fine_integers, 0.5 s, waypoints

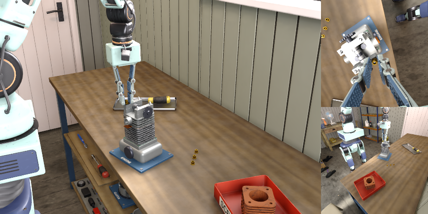R 394 241 226, 0 0 -100, -100 -8 0, 17. Base. Camera 97 -823 680, 33 85 -41, 93 -38 -3
39352,24094,22556,23028,-21319,-46,1713,0,0,0

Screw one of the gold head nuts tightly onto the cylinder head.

39330,24135,22611,30900,-5934,-11,1715,-34,-8,0
